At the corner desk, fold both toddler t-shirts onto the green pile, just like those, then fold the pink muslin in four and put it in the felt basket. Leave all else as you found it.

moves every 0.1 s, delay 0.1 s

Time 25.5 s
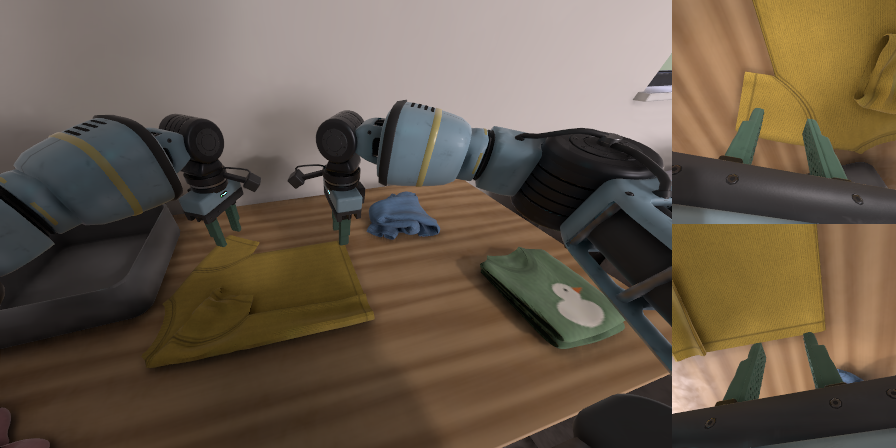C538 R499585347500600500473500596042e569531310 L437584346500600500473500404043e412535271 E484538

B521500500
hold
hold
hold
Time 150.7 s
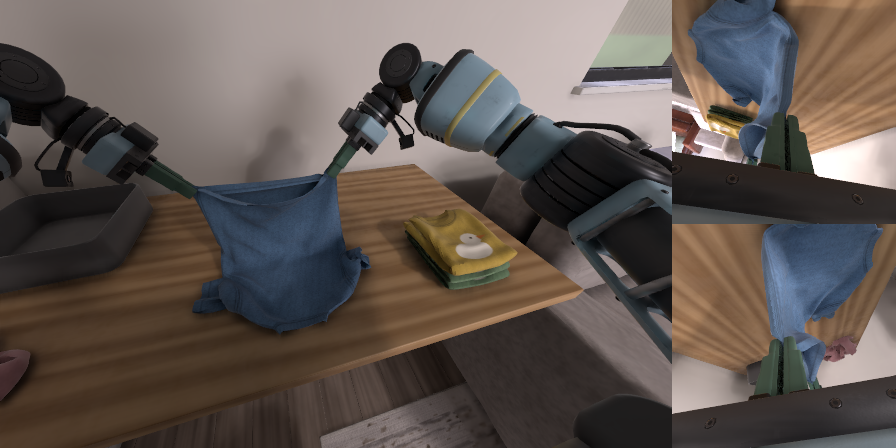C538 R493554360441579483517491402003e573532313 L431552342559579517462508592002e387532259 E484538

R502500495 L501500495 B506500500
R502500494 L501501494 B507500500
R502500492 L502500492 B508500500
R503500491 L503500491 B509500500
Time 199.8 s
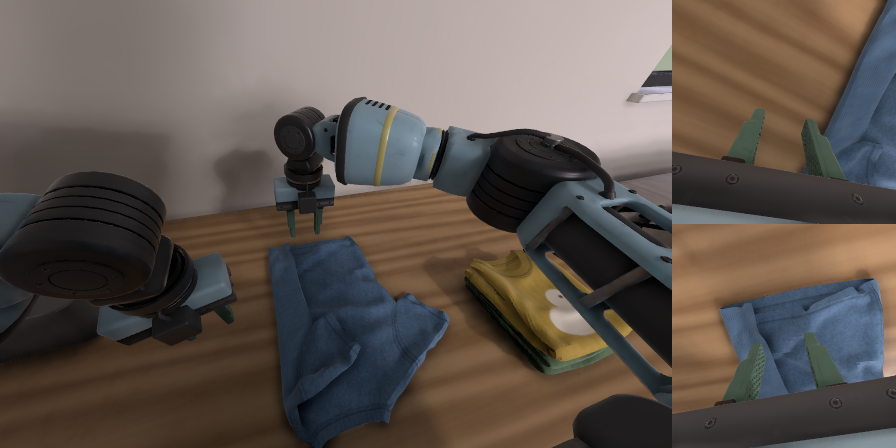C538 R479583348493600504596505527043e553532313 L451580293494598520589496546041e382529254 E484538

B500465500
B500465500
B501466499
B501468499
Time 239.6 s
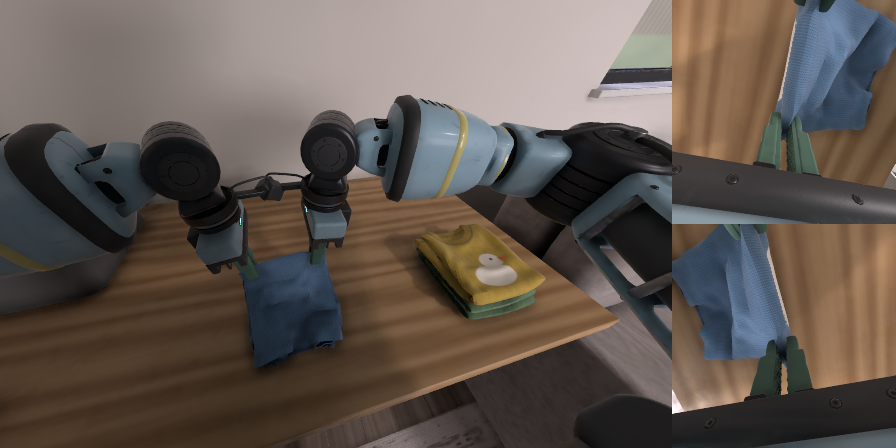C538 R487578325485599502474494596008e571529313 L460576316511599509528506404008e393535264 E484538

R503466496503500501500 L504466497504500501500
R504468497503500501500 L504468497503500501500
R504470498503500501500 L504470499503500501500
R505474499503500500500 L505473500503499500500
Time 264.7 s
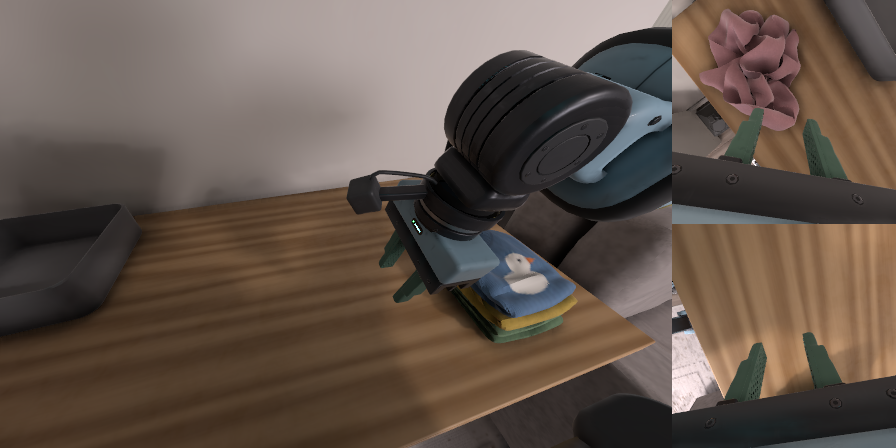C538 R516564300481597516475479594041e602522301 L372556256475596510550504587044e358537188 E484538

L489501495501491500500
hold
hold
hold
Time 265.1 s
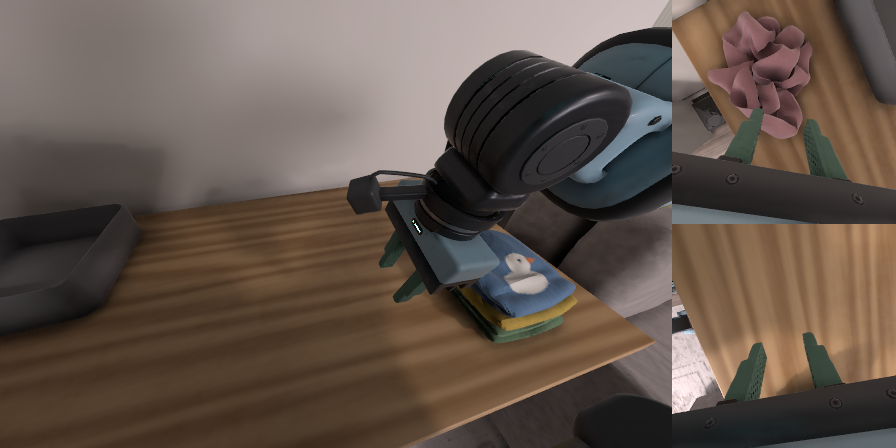C538 R516564300481597516475479594041e602522301 L369556255474596509540503592044e358538185 E484538

L500500500 E502499
E517495
E546488
E580479
E610471
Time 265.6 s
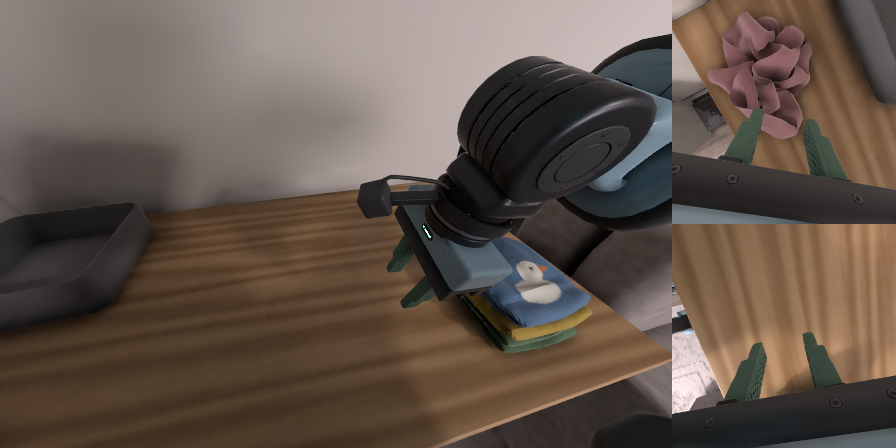C537 R521564299482597517481479596041e607522294 L371557263475596510546503589044e356538194 E488537

E628467
E631466
E617470
E589477
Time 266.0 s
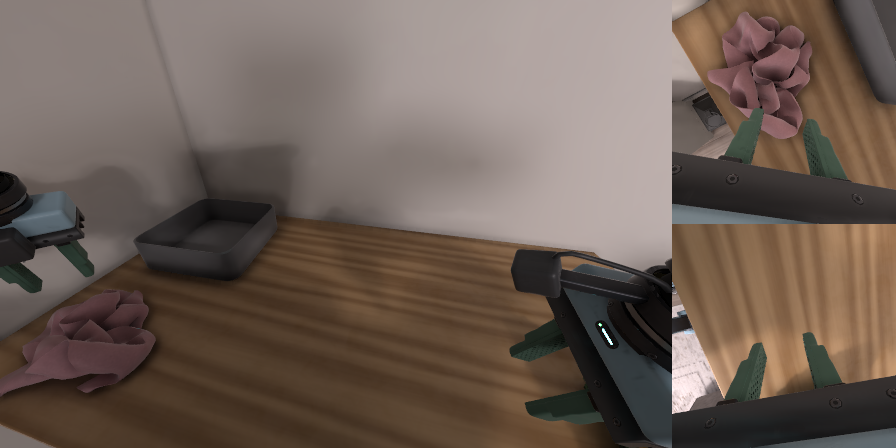C530 R551567278493597524530479593041e624525231 L402559319483596521583503555044e356541266 E517530

E553486
hold
hold
hold
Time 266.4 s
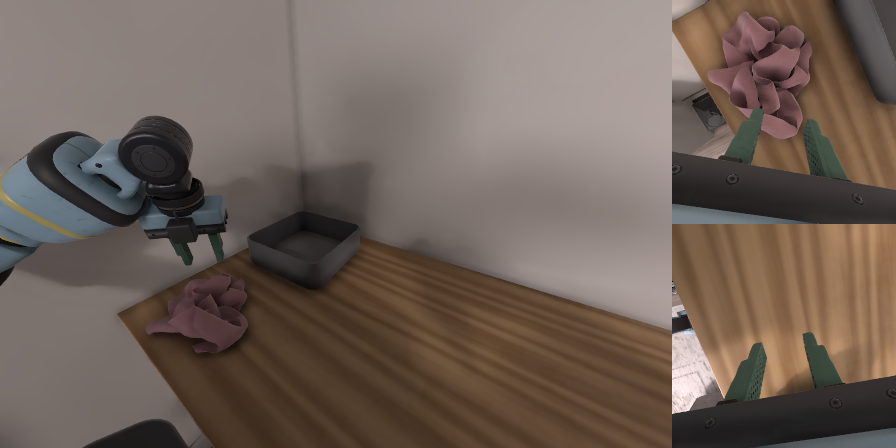C525 R563569259500597525556479580041e618527193 L433561343490596525596503527044e373543306 E535525

hold
hold
hold
L491503499500507500503
L482505498500514501500
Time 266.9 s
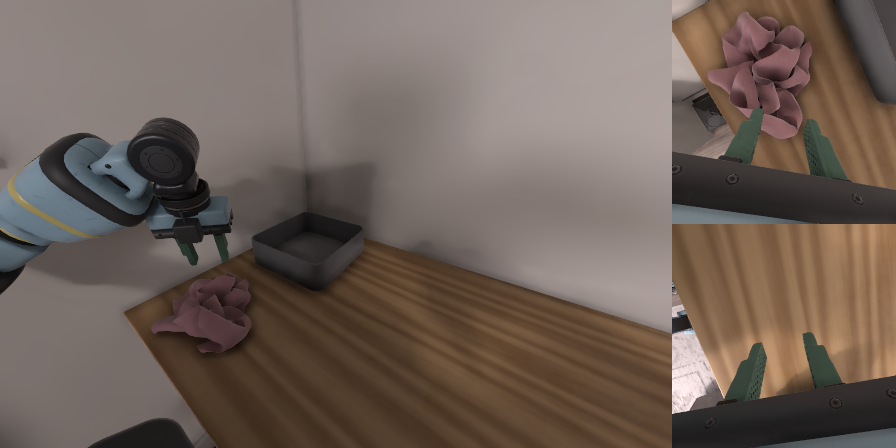C525 R563569258500597525557479579041e618527192 L434561343491596526597503525044e374543307 E535525

L478506497500517501500
L479506497500517501500
L481507497500517501500
L481507497501517502500
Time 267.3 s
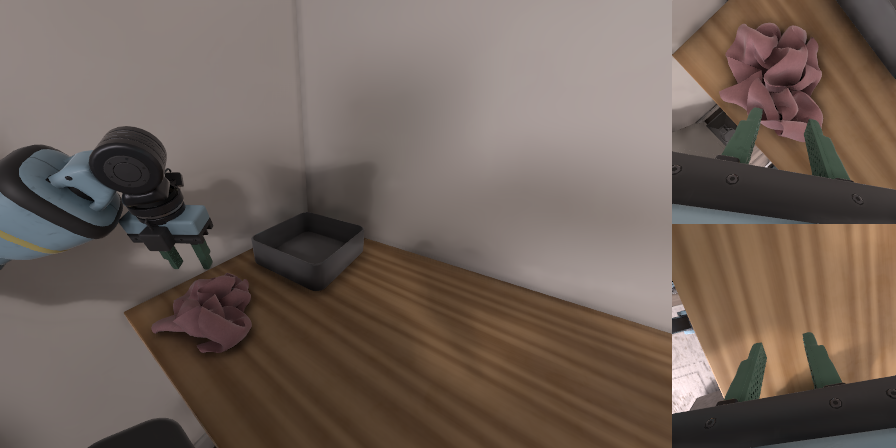C525 R563569258500597525557479579041e618527192 L425564342496596527600504500047e367547299 E535525

L482508497501517502503
L483508497500517501500
L484508497499517501500
L485508498500517502500
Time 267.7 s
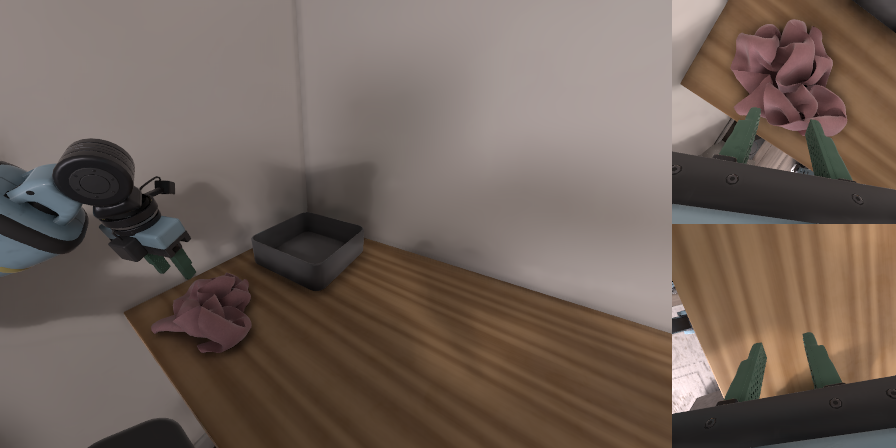C525 R563569258500597525557479579041e618527192 L417567340501596528597506475050e361550289 E535525

L486509498500517502500
L488509497500517501500
L489509497499516501500
L489509498499515501503
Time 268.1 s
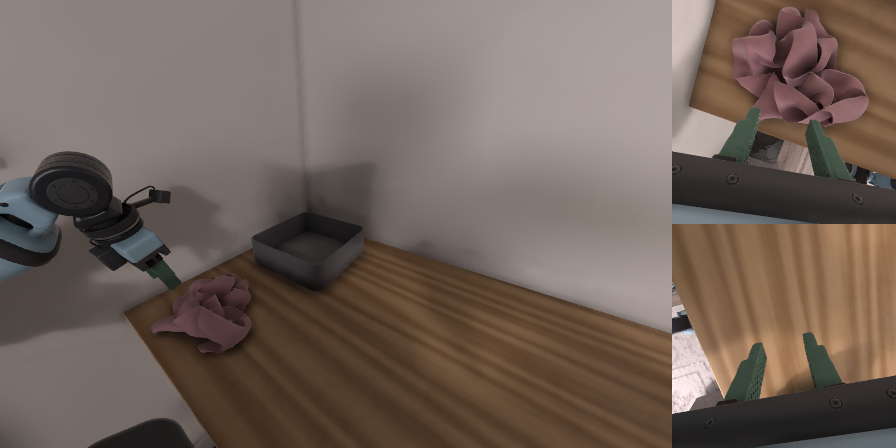C525 R563569258500597525557479579041e618527192 L412571339507596527587508451050e357553280 E535525

L490510498499514501500
L490510497499514501500
L491510498498515502500
L491511498498515502500e499505493
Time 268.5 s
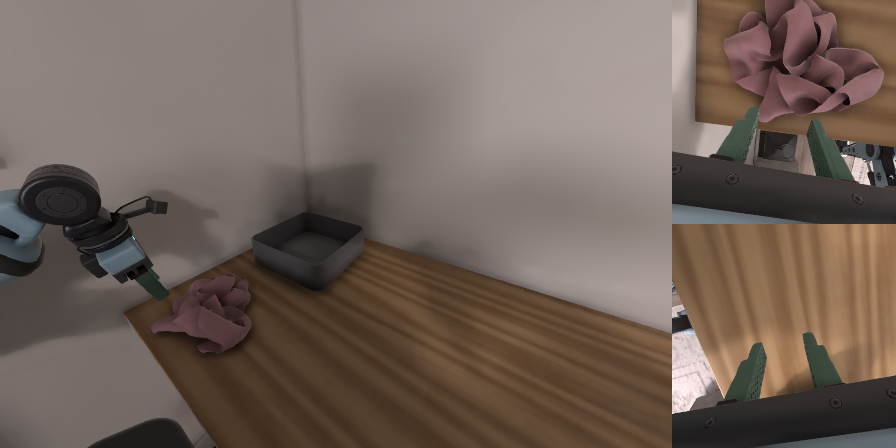C525 R563569258500597525557479579041e618527192 L408575338511597523574508433053e355555274 E535525

L492511498499515501500e499507493
L492511498499514501500
L493511498498514501500
L493511498498515501503
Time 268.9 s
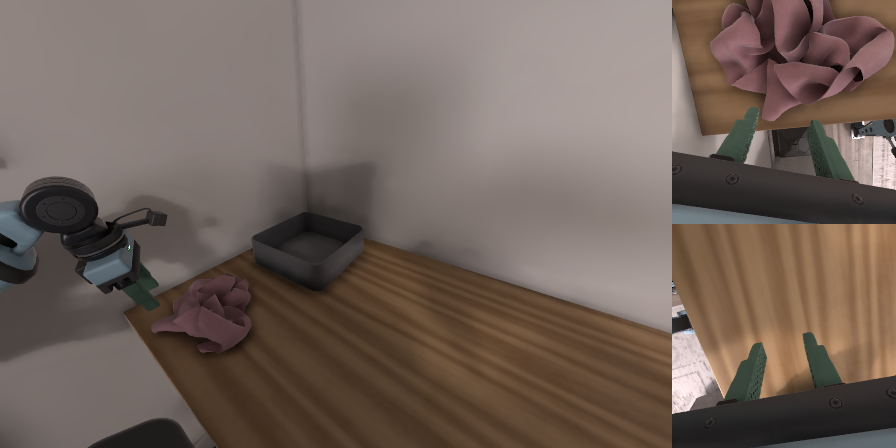C525 R563569258500597525557479579041e618527192 L404581338514597518555507416053e354557270 E535525

L494512498499515501500
L495513498499514502500
L496513499499514502500e501503500
L497512499499514501500
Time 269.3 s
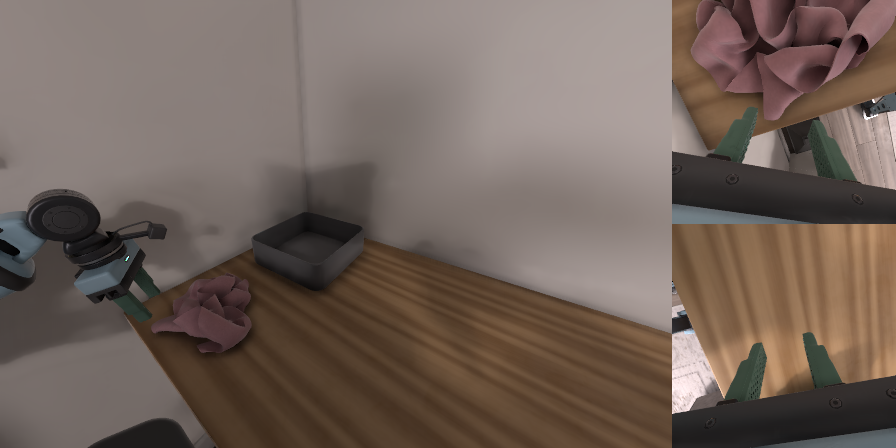C525 R563569258500597525557479579041e618527192 L402586337515598513537507407056e354557269 E535525

L498507499499509500500
hold
hold
hold
L498507503499497501500
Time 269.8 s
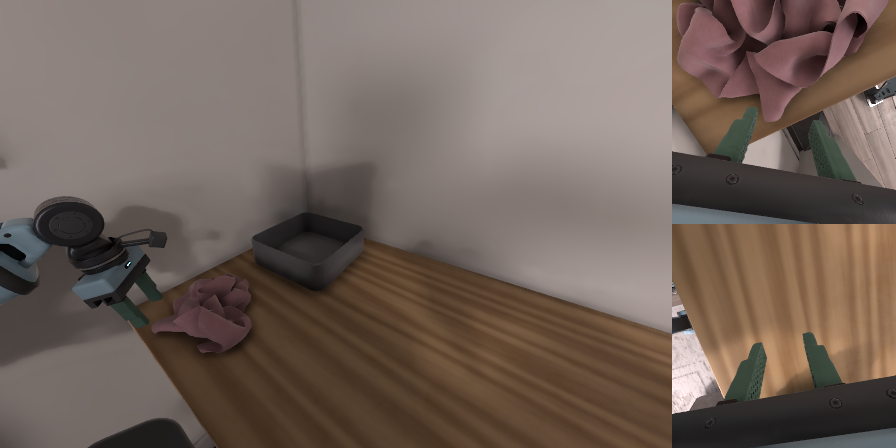C525 R563569258500597525557479579041e618527192 L401588337516598510527506404056e354558268 E535525

L497513505499495501500
L496515505499494501500
L496514504498494501500
L497514503498493501500
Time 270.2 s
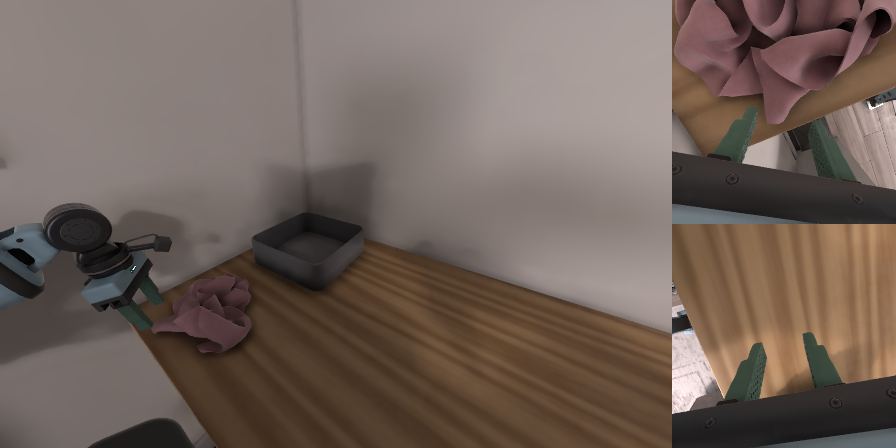C525 R563569258500597525557479579041e618527192 L400592338514598510532505405056e354557269 E535525

L498513503499494501500
L499512502499496501500
L499512501e501503501
L499512501499498500500
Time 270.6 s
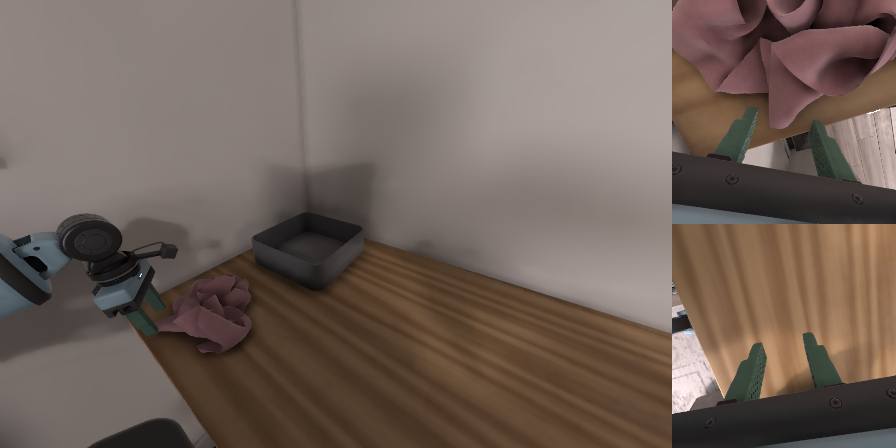C525 R563569258500597525557479579041e618527192 L399599340512599508540503409056e354557269 E535525

L500511501
L500511501499499501500
L500509500499499501500
L500506500500499500500
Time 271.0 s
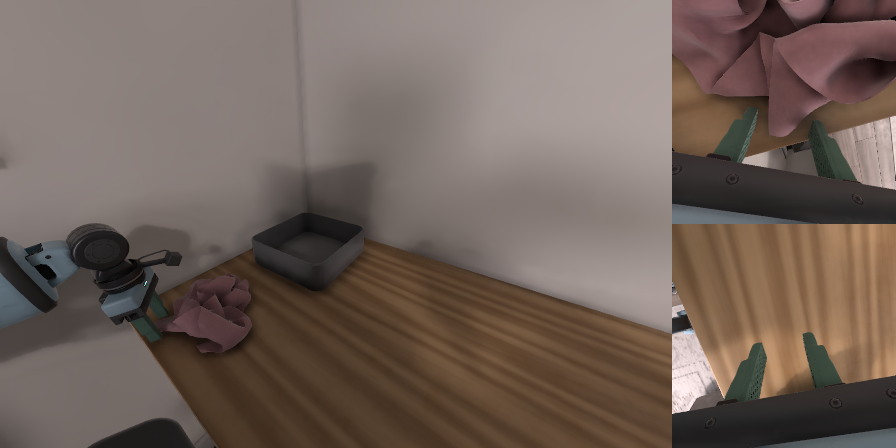C525 R563569258500597525557479579041e618527192 L399604340511599507542502409056e354557270 E535525

hold
hold
L500502500
L500503500
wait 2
L500503500500500500492
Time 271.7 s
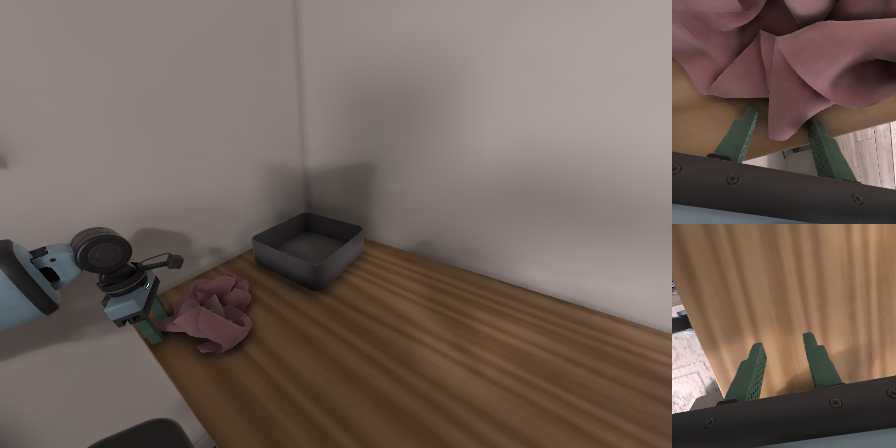C525 R563569258500597525557479579041e618527192 L399605340512599507543502410055e354557270 E535525

hold
hold
hold
L499503502501500501491
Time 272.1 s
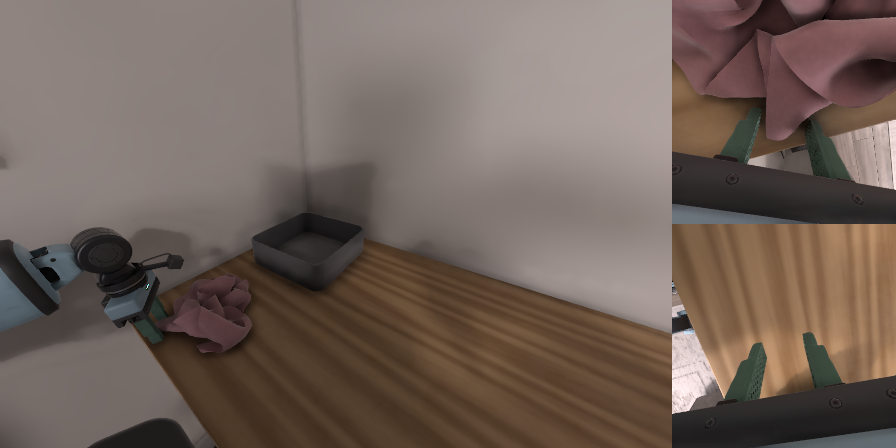C525 R563569258500597525557479579041e618527192 L399605340512599506543501410048e354557270 E535525

hold
hold
hold
L499503502501500500491
hold
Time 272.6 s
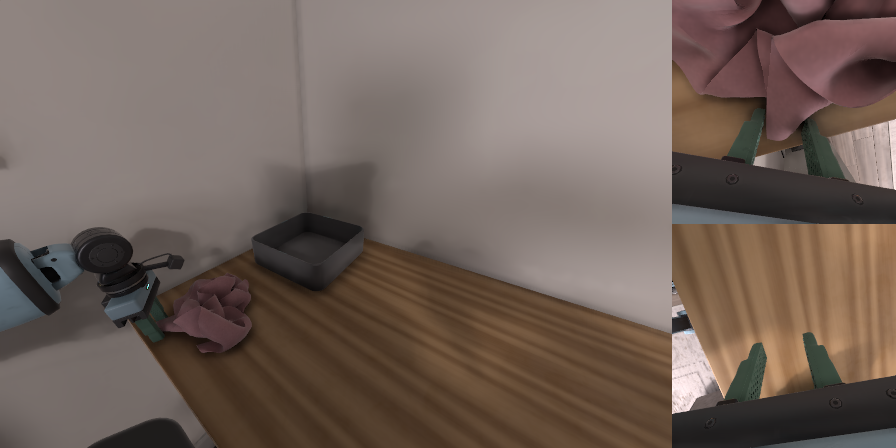C525 R563569258500597525557479579041e618527192 L399605340511599506543500410035e354556270 E535525

hold
hold
L498502503502500501491
hold
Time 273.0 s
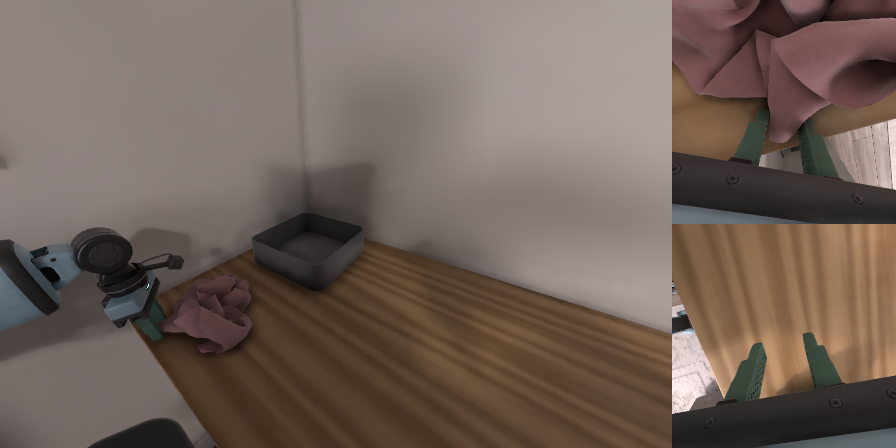C525 R563569258500597525557479579041e618527192 L399605340512599506543500410027e354556270 E535525

L499503503501500500497
L499503502
L499503502501500500490
L499503502501500500490
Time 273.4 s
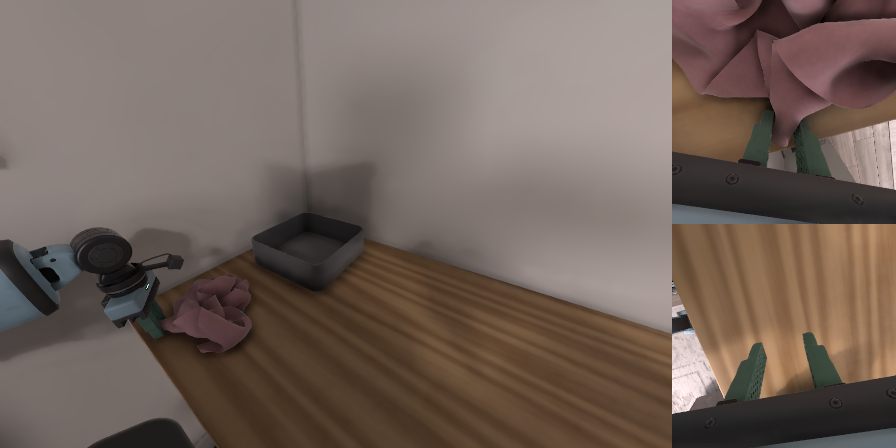C525 R563569258500597525557479579041e618527192 L399605340512599506543501410017e354556270 E535525

hold
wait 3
L500501501500500500500
hold
hold
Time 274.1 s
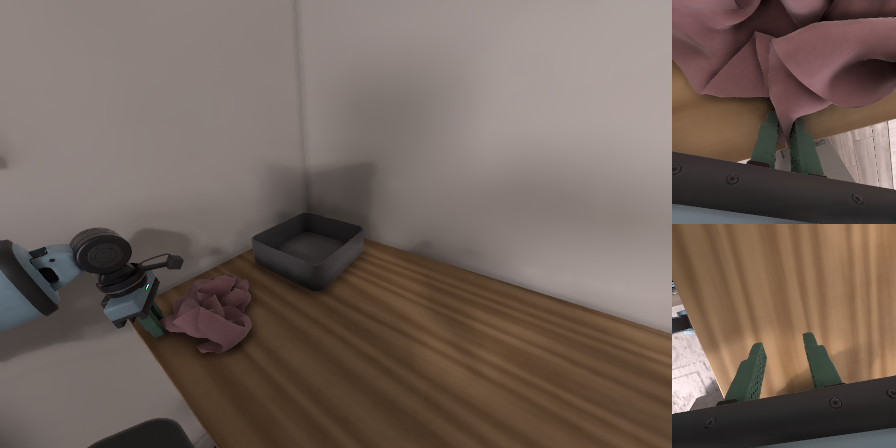C525 R563569258500597525557479579041e618527192 L399605340512599506543500410014e354556270 E535525

hold
hold
L500501501500500500493
L500501500500500500493
hold
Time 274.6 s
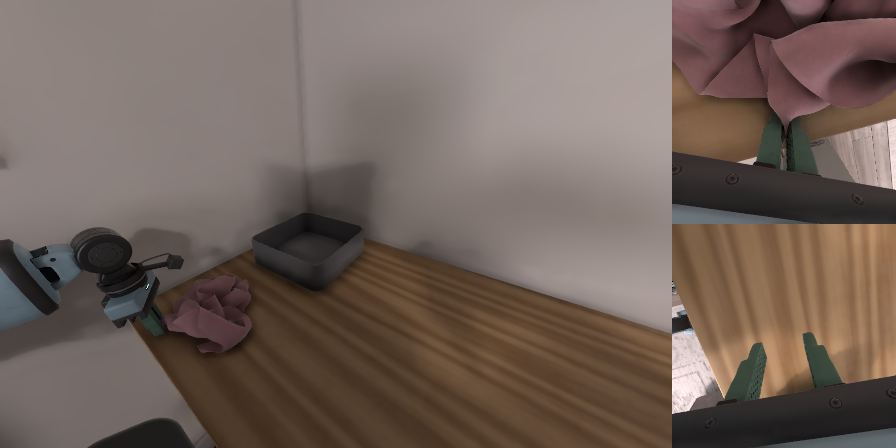C525 R563569258500597525557479579041e618527192 L399605339512599506543500410004e354556270 E535525

L500501501501500500505
L500501501501500500495
L500501500500500500500
L500502500
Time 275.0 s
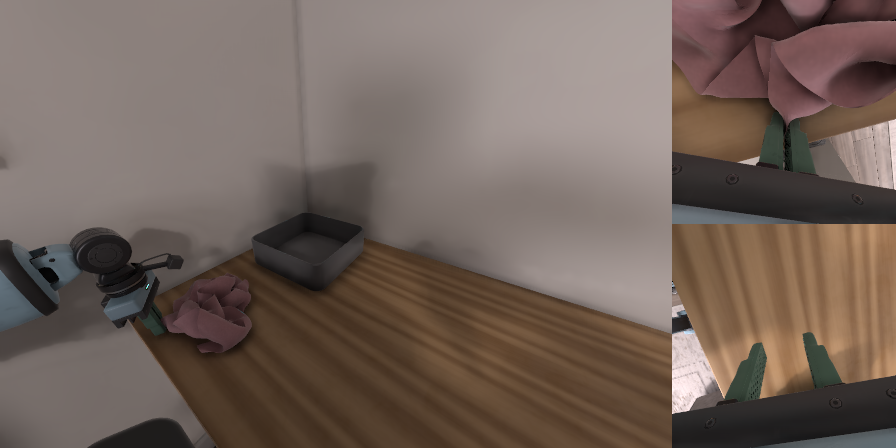C525 R563569258500597525557479579041e618527192 L399605340512599507543501410003e354556270 E535525

hold
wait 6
L504488501502501498500
L509475502505502497500
L511469501506502496500e500504498
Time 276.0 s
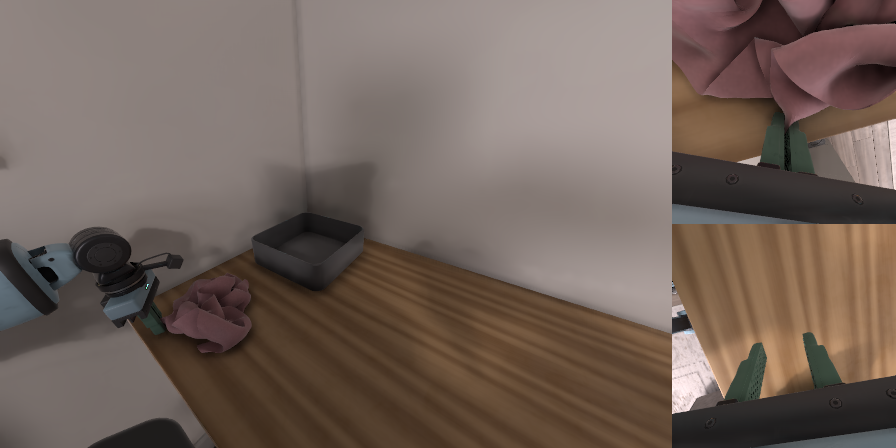C525 R563569258500597525557479579041e618527192 L400603340513599507542501409003e354556269 E535525

L511468501505501496500e500504500
L511468502505501496500e501503503
L513468502505502496500
L513468502506502496500
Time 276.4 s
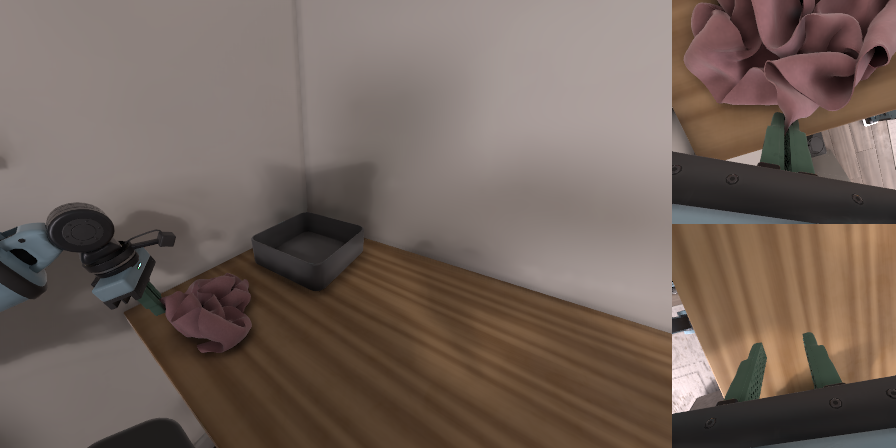C525 R563569258500597525557479579041e618527192 L404589340518597515541507409003e354557269 E535525

L513469502506502496500
L513469502506502495500
L513468502505502495500e504501512
L513468502505501496500e503498512
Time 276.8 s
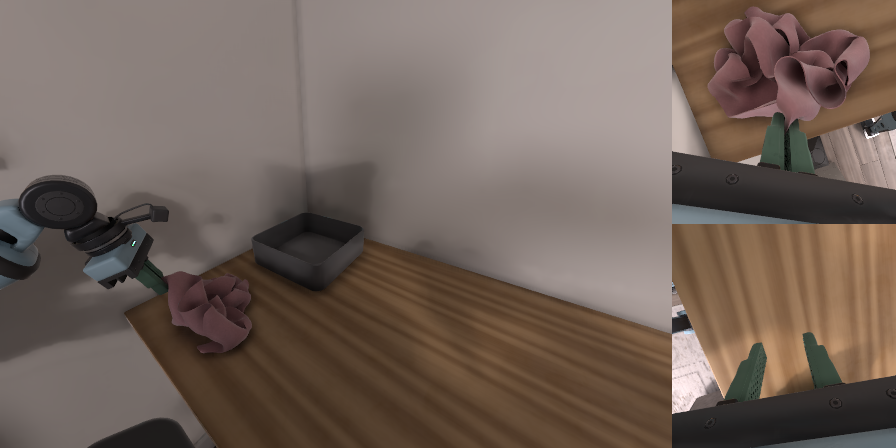C525 R563569258500597525557479579041e618527192 L410576341525594523538512409003e355557272 E535525

L514468502506501496500e501491508
L515468501506502496500
L514467502506503496500
L514467502506503495500
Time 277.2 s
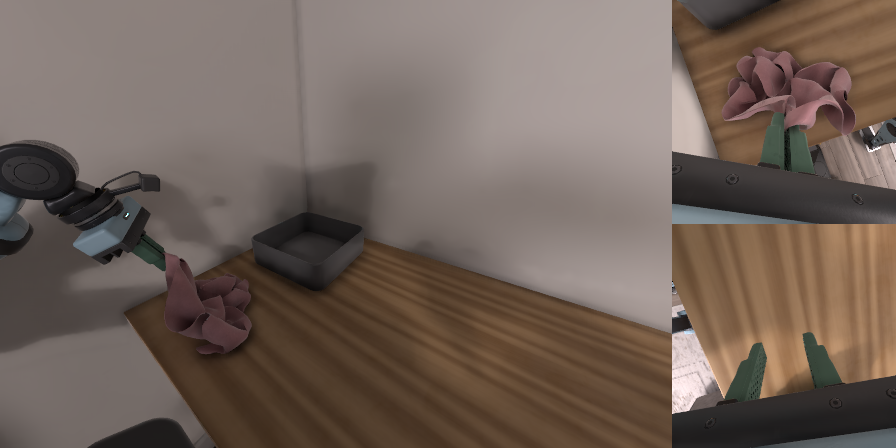C525 R563569258500597525557479579041e618527192 L416561341531590530537518409003e356554277 E535525

L515467502506503495500
L515467502506503495500
L515466502506503495500
L515466502506503495500
